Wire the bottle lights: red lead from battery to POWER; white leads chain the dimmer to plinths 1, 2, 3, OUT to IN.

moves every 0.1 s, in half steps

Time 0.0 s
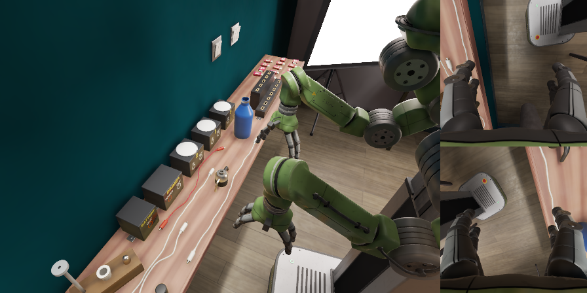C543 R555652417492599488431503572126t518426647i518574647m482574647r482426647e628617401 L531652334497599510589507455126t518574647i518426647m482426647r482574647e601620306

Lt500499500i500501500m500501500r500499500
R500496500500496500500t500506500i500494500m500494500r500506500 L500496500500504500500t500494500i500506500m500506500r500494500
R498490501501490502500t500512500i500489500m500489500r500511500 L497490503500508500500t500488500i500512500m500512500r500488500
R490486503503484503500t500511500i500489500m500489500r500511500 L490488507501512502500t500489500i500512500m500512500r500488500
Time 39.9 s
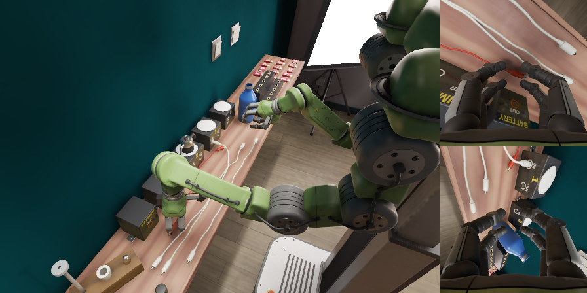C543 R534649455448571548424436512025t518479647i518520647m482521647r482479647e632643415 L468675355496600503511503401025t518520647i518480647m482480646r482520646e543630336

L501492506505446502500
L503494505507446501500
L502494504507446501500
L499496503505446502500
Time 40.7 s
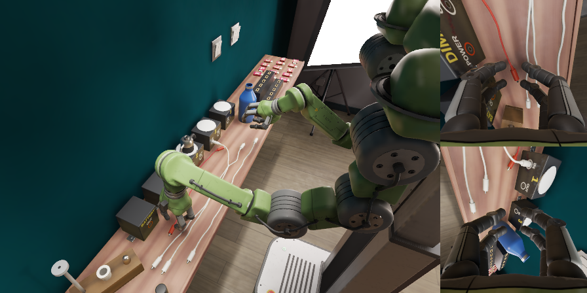C543 R534649455448571548424436512025t518479647i518520647m482521647r482479647e632643415 L467673357491599506578511438025t518520647i518480647m482480646r482520646e544635336

L500498500503476501500
hold
L502498499500496500500
hold
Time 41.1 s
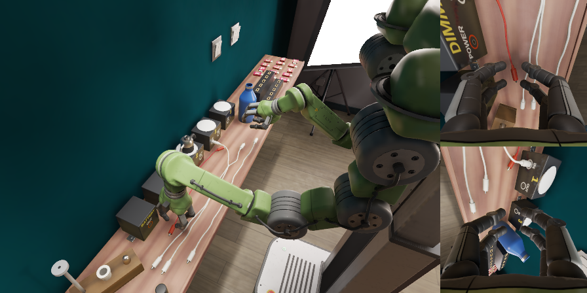C543 R534649455448571548424436512025t518479647i518520647m482521647r482479647e632643415 L467673357490599506584512447025t518520647i518480647m482480646r482520646e544635336

hold
L501500502499496498500
L499504503497488495500
L497508504498482490500
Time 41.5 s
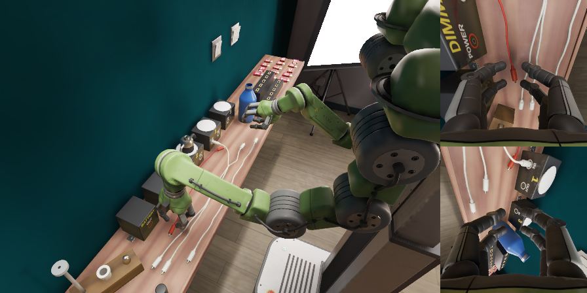C543 R534649455448571548424436512025t518479647i518520647m482521647r482479647e632643415 L467674358492600505587510451025t518520647i518480647m482480646r482520646e543635336

L496514502497476488500
L496524502495478489500
L496530502494482492500t500498500i500502500m500502500r500498500
L500530500496490495500t500496499i500506498m500505499r500495499
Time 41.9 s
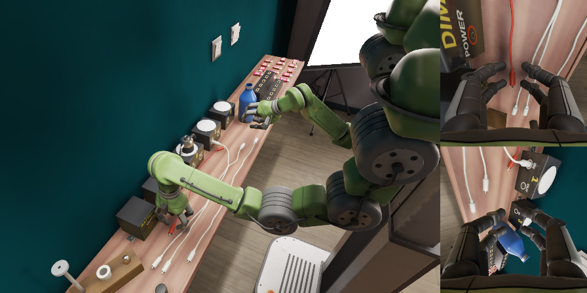C543 R534649455448571548424436512025t518479647i518520647m482521647r482479647e632643415 L466679358499600501594501465024t518520647i518480647m482480646r482520646e539634338

L502528499499496498500t500498500i500502500m500501500r500499500
L502522499t500496500i500504500m500504500r500496500
L502514499t500492497i500511496m500511496r500489496
L502508499t500499501i500501501m500500501r500499501
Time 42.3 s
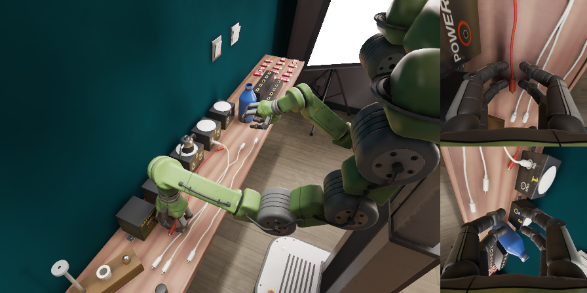C543 R534649455448571548424436512025t518479647i518520647m482521647r482479647e633643415 L466683358500600500594500467014t518515646i518486646m482485645r482515645e539635338

Lt500497499i500504499m500504499r500497499
L502506499t500492497i500511495m500513495r500487495
Lt500483492i500525487m500525487r500475487
Lt500477488i500532480m500534480r500466480
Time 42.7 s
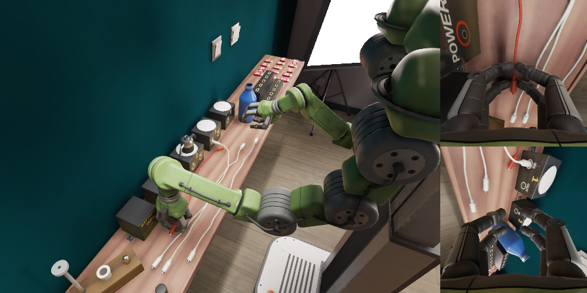C543 R534649456448571548424436512025t518479647i518520647m482521647r482479647e632643415 L466684358500600500594500467000t518508643i518494642m482489644r482513644e539635338

Lm500533480r500466480
Lt500481489m500533480r500466480
Lt500481489i500528482
Lr500466480
hold
L504494498500504500500
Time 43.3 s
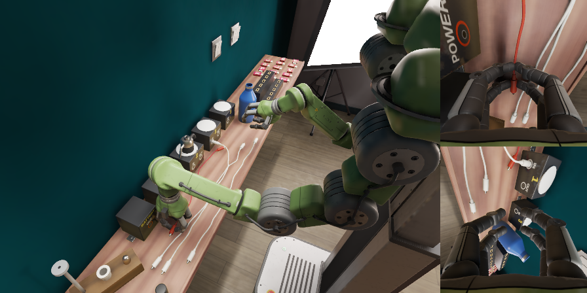C543 R534649456448571548424436512025t518479647i518520647m482521647r482479647e632643415 L466684358500600500594500467000t519507643i518495643m482489644r482512644e539635338

L505480497500514500500
L506462495502526499500t500480489m500534480
L511450490502536499500r500466480
L514448487500546500500i500528481
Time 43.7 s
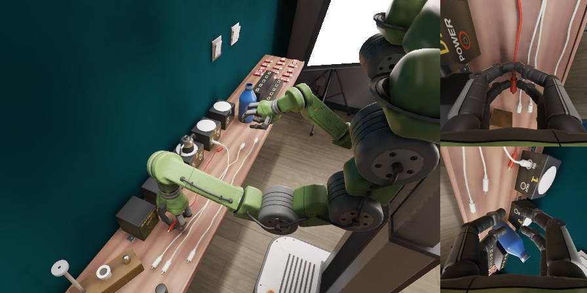C543 R534649455448571548424436512025t518479647i518520647m482521647r482479647e632643415 L467675357500600501585500447000t519507644i518495643m482489645r482512645e539633337

L514454482500552500500t500480488i500529481m500534479r500465479
L515464480500554500500
L514474478500556500500
L513484476499556498500m500535478
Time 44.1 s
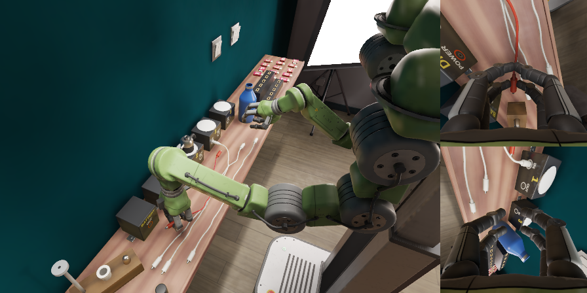C543 R534649455448571548424436512025t518479647i518520647m482521647r482479647e632643415 L470669352500600501556501417000t519505643i518496643m482489645r482512645e542628336

L513492476499556498500
L511498477498556501500
L509502476498556501500
L507508477500556500500
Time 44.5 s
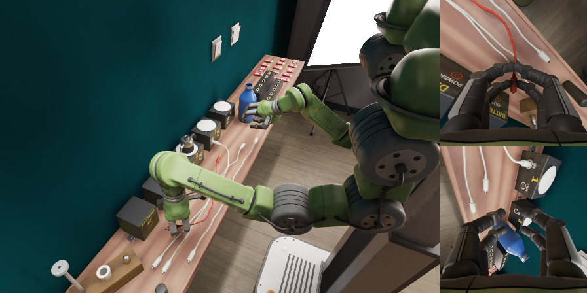C543 R534649455448571548424436512025t518479647i518520647m482521647r482479647e632643415 L472669347500600500518500402000t519505643i518496643m482489645r482512645e545626334

L503512479500556500500
L498514481500554500500
L493518486500552500500
L489518490500546500500
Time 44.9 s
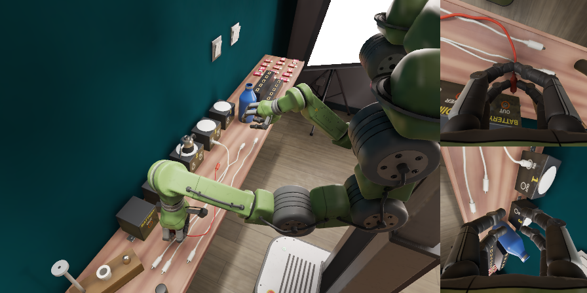C543 R534649455448571548424436512025t518479647i518520647m482521647r482479647e632643415 L471672344501600500478500402000t519505643i518496643m482489645r482512645e545626333

L487516495500538500500
L486512498498532501500
L487510502498524501500
L490506502501516502500
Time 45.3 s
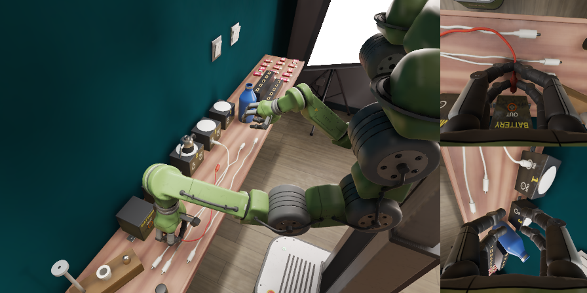C543 R534649455448571548424436512025t518479647i518520647m482521647r482479647e632643415 L467675344501600500457500410000t519505643i518495643m482489645r482512645e542626333

hold
hold
hold
L496498502
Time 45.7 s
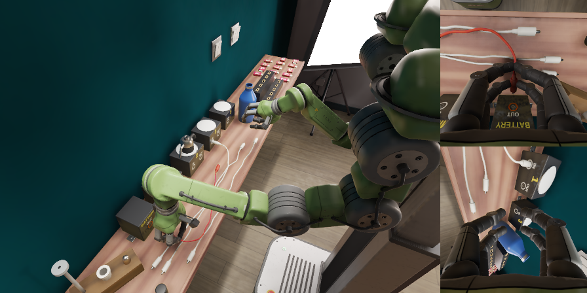C543 R534649455448571548424436512025t518479647i518520647m482521647r482479647e632643415 L467676344500600500456500410000t519505643i518495643m482489645r482512645e542626333

L489498505
L481498511
L476498514
L476496514500502500500
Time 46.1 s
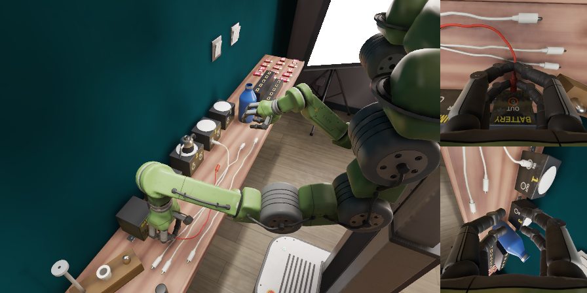C543 R534649455448571548424436512025t518479647i518520647m482521647r482479647e632643415 L462675346500600500456500410000t519505643i518495643m482489645r482512645e538625334

L477496513
L483498510
L484498508
L484498508
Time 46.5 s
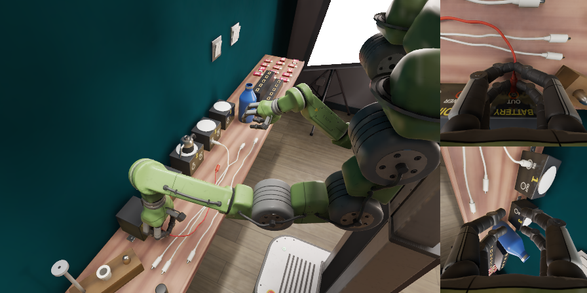C543 R534649455448571548424436512025t518479647i518520647m482521647r482479647e632643415 L458675348501600500455500411000t519505643i518495643m482489645r482512645e533624335

L484496508
L489496505
hold
hold
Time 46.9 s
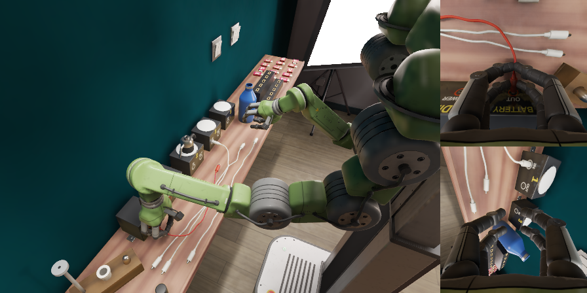C543 R534649455448571548424436512025t518479647i518520647m482521647r482479647e632643415 L457675348501600500455500411000t519505643i518495643m482489645r482512645e531623336

L494498505
hold
hold
L489496505
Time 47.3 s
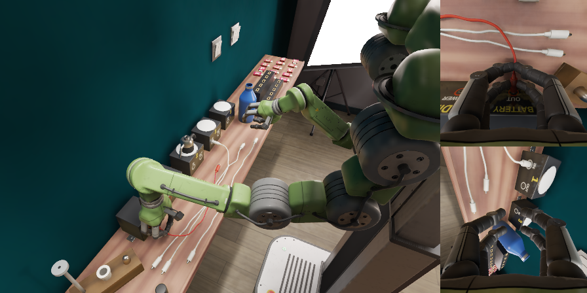C543 R534649455448571548424436512025t518479647i518520647m482521647r482479647e632643415 L456675349501600500455500410000t519505643i518496643m482490645r482512645e531623336

L484496508
L483496510
L483496510
hold
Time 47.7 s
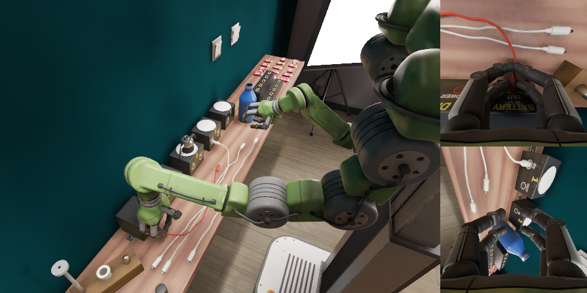C543 R534649455448571548424436512025t518479647i518520647m482521647r482479647e632643415 L455675349501600500456500410000t519505643i518496643m482490645r482512645e529622336

hold
L495496503
L500498500
L504498498
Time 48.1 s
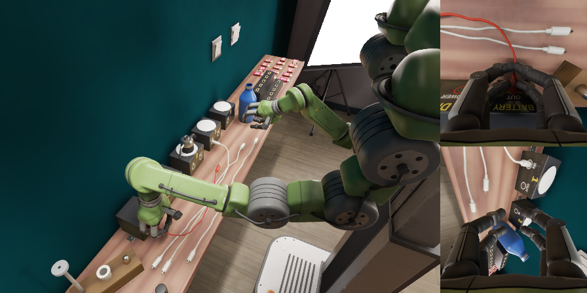C543 R534649455448571548424436512025t518479647i518520647m482521647r482479647e632643415 L456675349500600500455500411000t519505643i518496643m482490645r482512645e530623336

L505498497
hold
L506498499
hold
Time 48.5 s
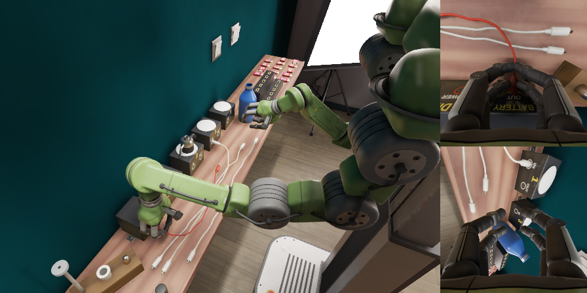C543 R534649456448571548424436512025t518479647i518520647m482521647r482479647e632643415 L456675349500600500455500411000t519505643i518496643m482490645r482512645e531623336

hold
L500498500t500484491i500525484m500531482r500467482
L498498501t500496497i500510494m500516492r500482492
L498498501t500510502i500491502m500497500r500501500
Lt500515503i500484503m500490501r500508501
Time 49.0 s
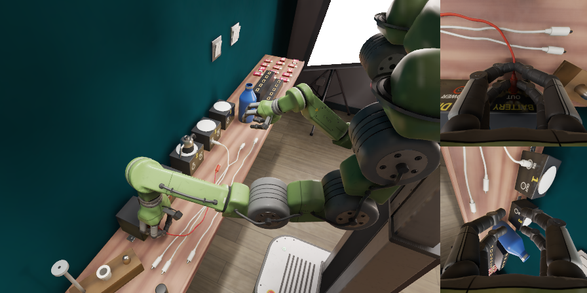C543 R534649455448571548424436512025t518479647i518520647m482521647r482479647e633643415 L455675349500600500455500411000t519508643i518495643m482488645r482513645e530623336

L499498503i500482504m500490502r500509502
L501496502i500488503m500491502r500509502
L502490499i500496501m500497501r500503501
L504482500
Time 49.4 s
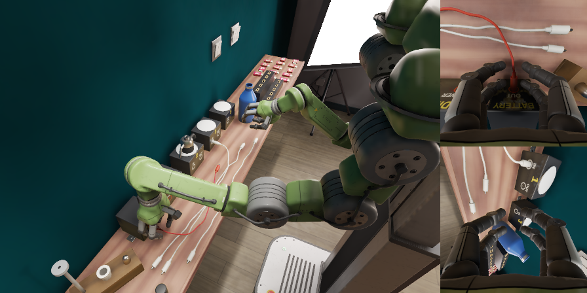C543 R534649455448571548424436512025t518479647i518520647m482521647r482479647e632643415 L455674349500600500455500411026t519521646i518479647m482479647r482522647e530622336

L508472503500508504500
L513464509502520508500
L528460522501528515500
L542462533500534524500
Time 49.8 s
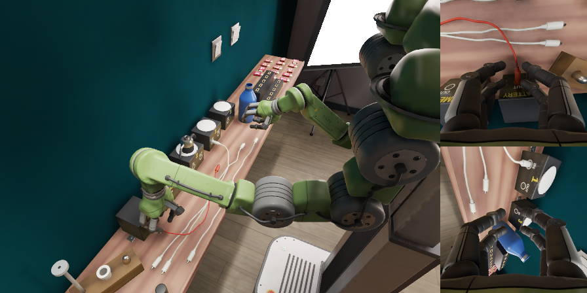C543 R534649455448571548424436512025t518479647i518520647m482521647r482479647e633643415 L458667352494600501444497417026t519521646i518479647m482479647r482521647e535622336

L555468547499538531500
L566474559499542536500
L574482571496544537500
L576488581492542535500
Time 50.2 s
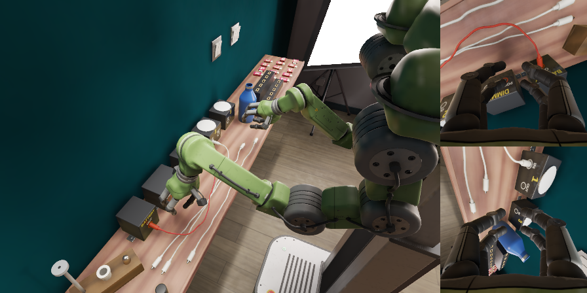C543 R534649455448571548424436512025t518479647i518520647m482521647r482479647e632643415 L470661364469595505425478438026t519521646i518479647m482479647r482521647e557630335

L576494590490542525500
L572498596487544515500
L566502602482546500500
L558504603480546485500
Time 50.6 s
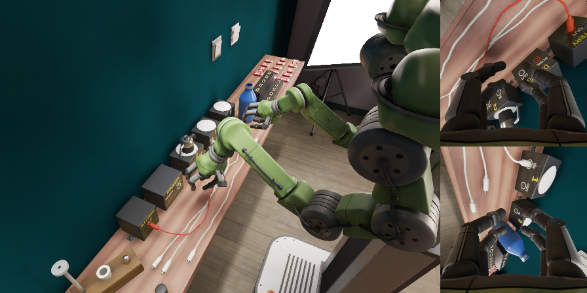C543 R534649455448571548424436512025t518479647i518520647m482521647r482479647e632643415 L486661385460591507413464468026t519521646i518479647m482479647r482521647e566632335

R500500500 L550508600481544474500
L540514594483542468500
L532520582484540466500
L525526570488538466500
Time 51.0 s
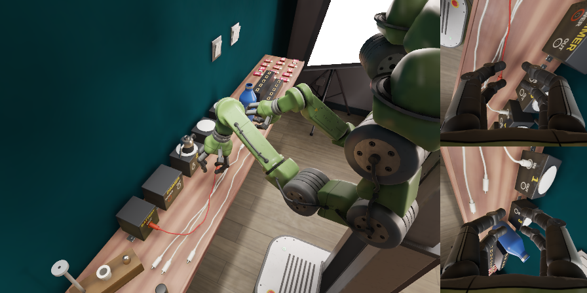C543 R534650456448571548424436512025t518479647i518520647m482521647r482479647e632643415 L495664405481598503402481502026t519521646i518479647m482479647r482521647e556625348

L517530554493534470500
L513534541496530478500
L508534525498524486500
L504530514499518494500
